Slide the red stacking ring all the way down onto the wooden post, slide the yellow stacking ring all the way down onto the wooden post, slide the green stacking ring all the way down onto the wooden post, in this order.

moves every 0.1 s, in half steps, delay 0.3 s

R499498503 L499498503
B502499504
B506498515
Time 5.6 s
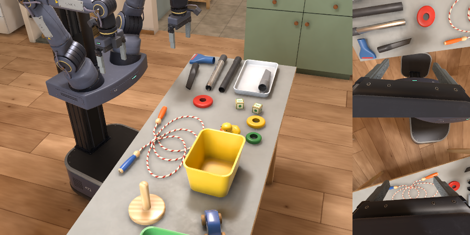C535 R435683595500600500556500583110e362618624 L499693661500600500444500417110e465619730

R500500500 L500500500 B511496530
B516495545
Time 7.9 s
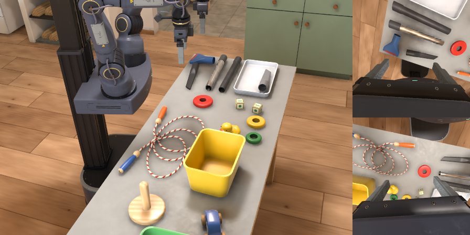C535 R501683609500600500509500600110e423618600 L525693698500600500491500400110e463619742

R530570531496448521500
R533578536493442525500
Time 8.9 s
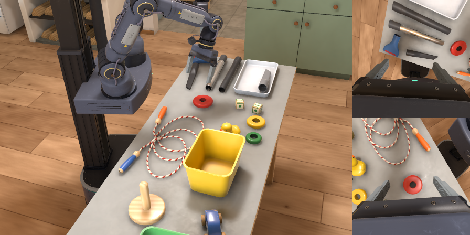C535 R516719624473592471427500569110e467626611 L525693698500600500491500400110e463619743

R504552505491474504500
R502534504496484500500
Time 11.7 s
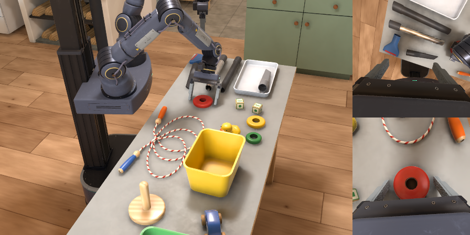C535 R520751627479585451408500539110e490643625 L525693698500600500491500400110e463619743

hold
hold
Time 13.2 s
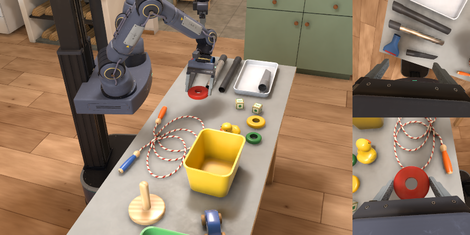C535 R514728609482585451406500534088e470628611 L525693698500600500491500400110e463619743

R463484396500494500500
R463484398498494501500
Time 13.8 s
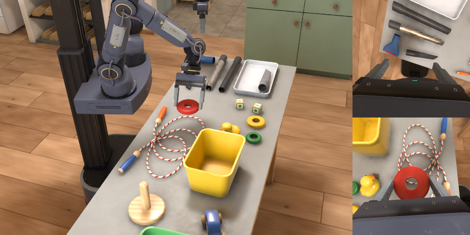C535 R502723573485585449404499527088e449622599 L525693698500600500491500400110e463619743

R463484398498494501500
R464482396500494500500
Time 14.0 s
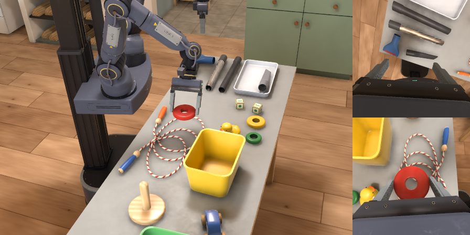C535 R499722565486585449403499524088e446622598 L525693698500600500491500400110e463619743

R463484398500494500500
R463484396499494498500
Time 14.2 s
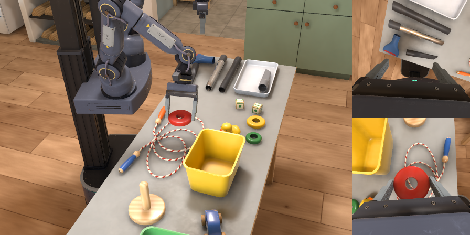C535 R495720554488585449402500522088e442621597 L525693698500600500491500400110e463619743

R463484398497494499500
R463482396498494501500
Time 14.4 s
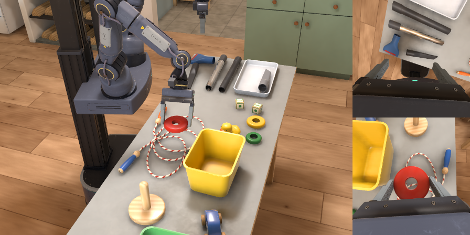C535 R492719543489585449402499520088e440621596 L525693698500600500491500400110e463619742

R464484400500492500500
R463484398499492498500
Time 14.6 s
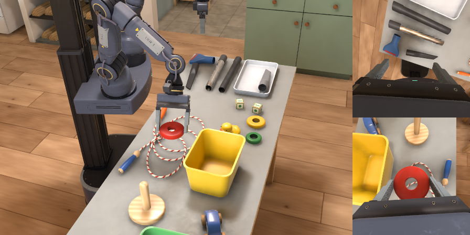C535 R488718532490585449402499518088e438622594 L525693698500600500491500400110e463619742

R463484398497494499500
R463488398498494501500
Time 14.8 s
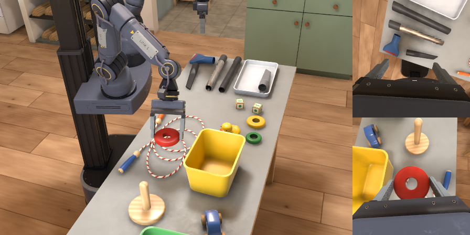C535 R484716521491585448401499516088e438622593 L525693698500600500491500400110e463619742

R463492398500492500500
R464496400500492500500
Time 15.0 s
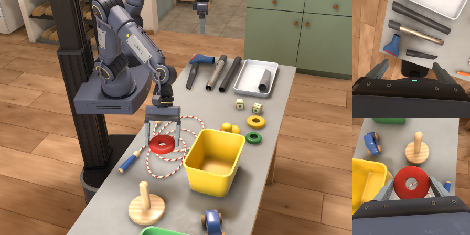C535 R480715510493585448401500513088e439624590 L525693698500600500491500400110e463619742

R466498410
R472500423497496499500
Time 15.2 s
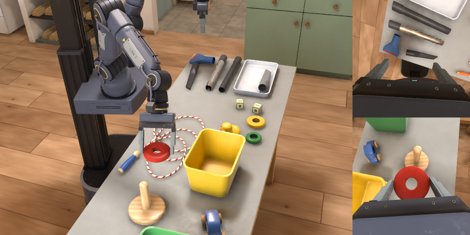C535 R476713499494585448401499511088e441626587 L525693698500600500491500400110e463619742

R480500448497496499500
R487500469
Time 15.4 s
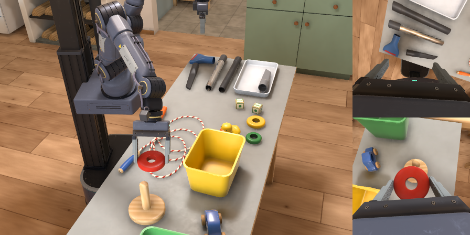C535 R473713488495585448400499508088e442630581 L525693698500600500491500400110e463619742

R495500487500498500500
hold
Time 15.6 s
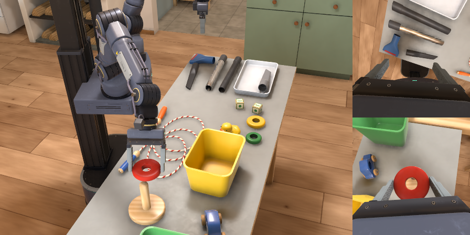C535 R469714478496585447400500506088e442635575 L525693698500600500491500400110e463619743

hold
hold
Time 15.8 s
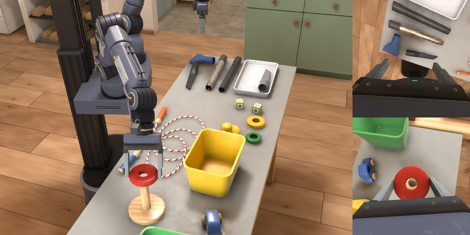C535 R468714476497585447400500506088e442636574 L525693698500600500491500400110e463619743

hold
R497496503
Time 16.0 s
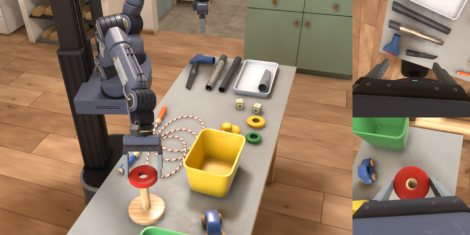C535 R468714475497585447400500505088e442636574 L525693698500600500491500400110e463619743

R500496504
R500496504
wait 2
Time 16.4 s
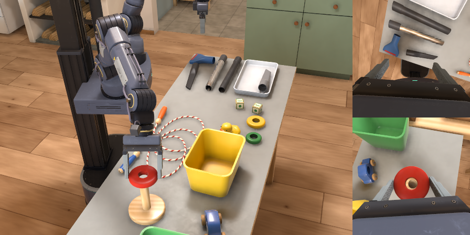C535 R468714475497585447400500505088e442636574 L525693698500600500491500400110e463619742

R496504502
R494514501
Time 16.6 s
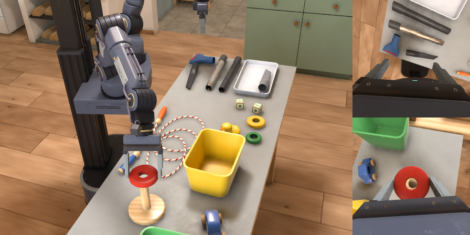C535 R468714475497585447400500505088e442636574 L525693698500600500491500400110e463619742

R494528501
R496536500
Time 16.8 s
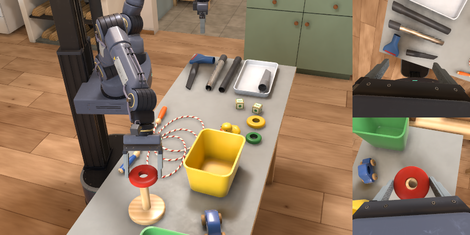C535 R468714475497585447400500505088e442636574 L525693698500600500491500400110e463619742

R498540501
R498540501
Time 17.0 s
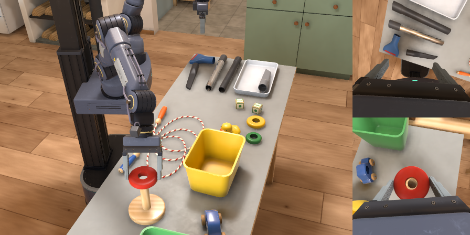C535 R468716475497585447400500505088e442636574 L525693698500600500491500400110e463619742

R497544503
R497552503499500498500
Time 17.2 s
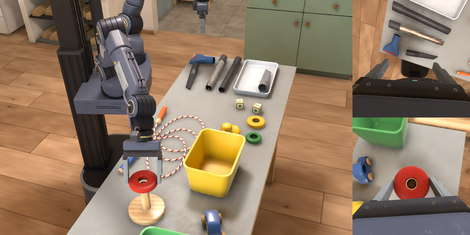C535 R467721475497585447400500505088e443637572 L525693698500600500491500400110e463619742

R499556503
R498560501
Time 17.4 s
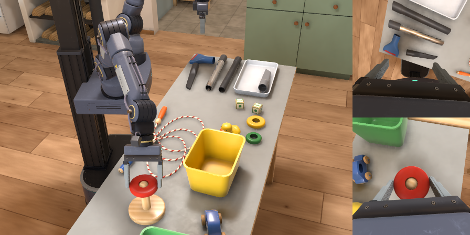C535 R468725475497585447400500505088e444639571 L525693698500600500491500400110e463619742

R498558501
R499554503
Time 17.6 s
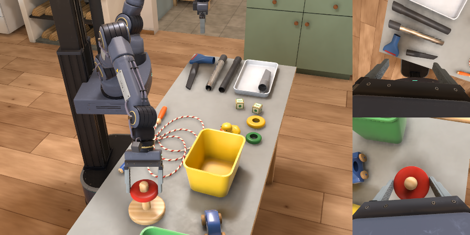C535 R467731475497585447400500505088e445641570 L525693698500600500491500400110e463619742

R499540503
R499524503500500500515
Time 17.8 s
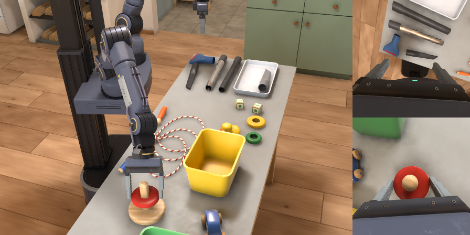C535 R467738475497585447400500505088e446643568 L525693698500600500491500400110e463619742

R498508501
hold
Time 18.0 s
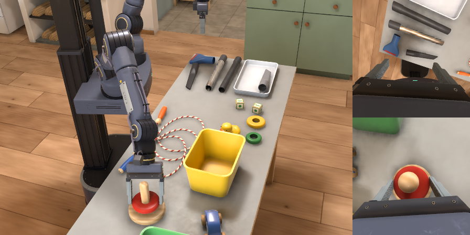C535 R467744475497585447400500505088e448646566 L525693698500600500491500400110e463619743

hold
R499498503
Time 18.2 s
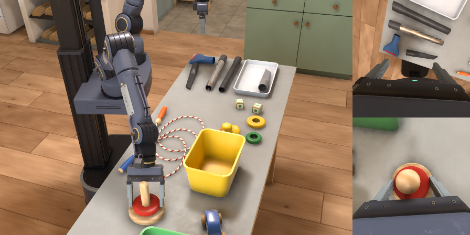C535 R468746475497585447400500505088e449648565 L525693698500600500491500400110e463619743

hold
hold
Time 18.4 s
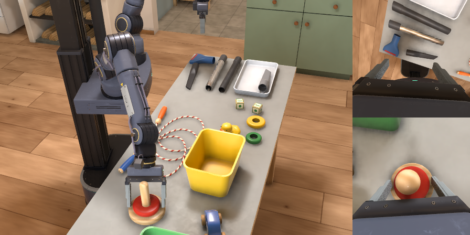C535 R468746475497585447400500505103e449648565 L525693698500600500491500400110e463619743

hold
R497488508
R498476516
R499456529
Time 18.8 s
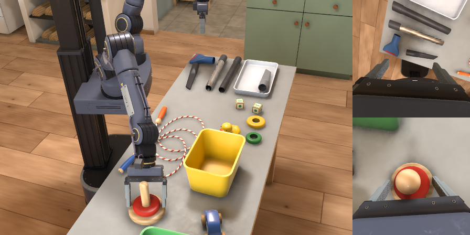C535 R468746475497585447400500505103e449648565 L525693698500600500491500400110e463619743

R502438540500498500500
R503422553
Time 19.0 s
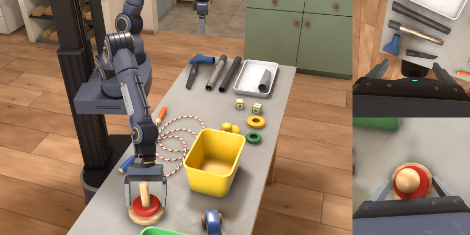C535 R467745476497585447400500505103e449648565 L525693698500600500491500400110e463619742

R507414562500498500500
R514414568500498500500
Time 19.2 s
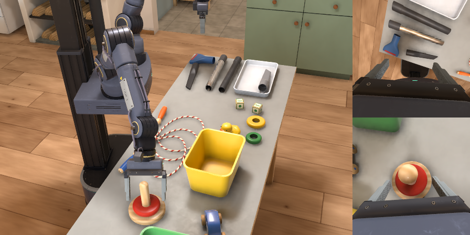C535 R468740479497585447400500505103e448644568 L525693698500600500491500400110e463619742

R525420574500496500500
R540436579
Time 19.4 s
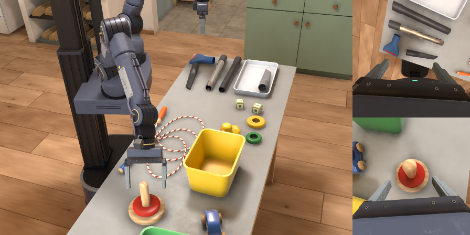C535 R468731485498585447400500504103e446638573 L525693698500600500491500400110e463619742

R554448581500498500500
R567466580500496500500
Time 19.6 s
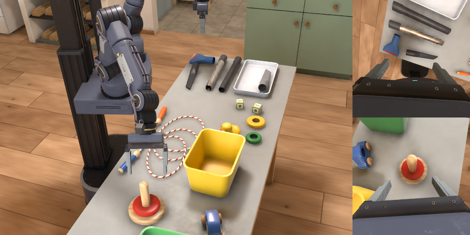C535 R471721494499585447400500503103e441628583 L525693698500600500491500400110e463619742

R572482578
R578494577500496500500
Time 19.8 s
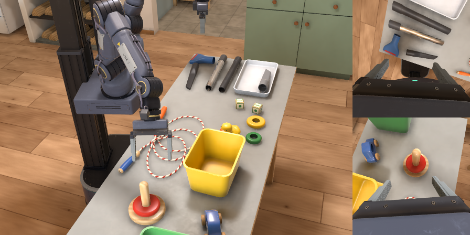C535 R475716500499585447400500502103e440626586 L525693698500600500491500400110e463619742

R582500576
R583504573500498500500
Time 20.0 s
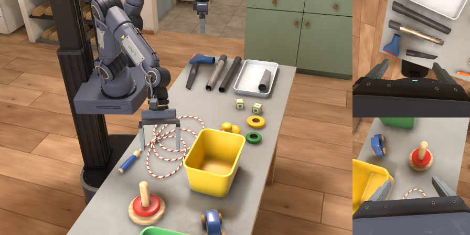C535 R482713508500584446400500500103e438624590 L525693698500600500491500400110e463619742

R583506573501496502500
R581504572
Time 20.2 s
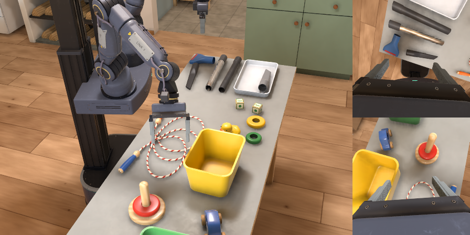C535 R491713516501584446400500499103e439623592 L525693698500600500491500400110e463619742

R583504573502496499500
R583504573
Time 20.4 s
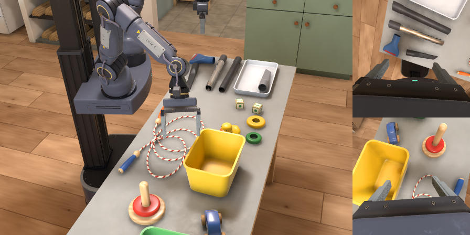C535 R500714524501584446400500499103e443623593 L525693698500600500491500400110e463619742

R581506572500498500500
R583504573500496500500
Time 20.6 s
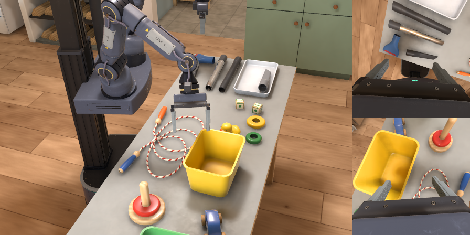C535 R509714531501585447400499497103e447624593 L525693698500600500491500400110e463619742

R582504571
R583504573499496498500
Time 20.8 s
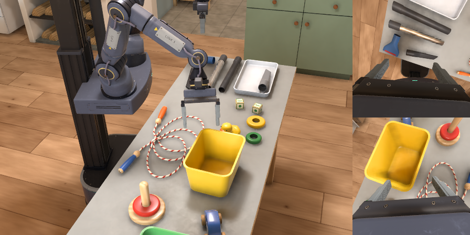C535 R518715539502585447400500496103e452625594 L525693698500600500491500400110e463619742

R581506572499496498497
R584504575
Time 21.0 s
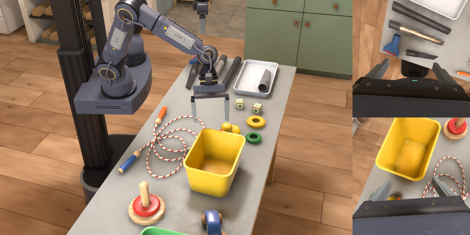C535 R527716546502585447400500495103e458627596 L525693698500600500491500400110e463619742

R580504570500498500500
R582506571500496500500
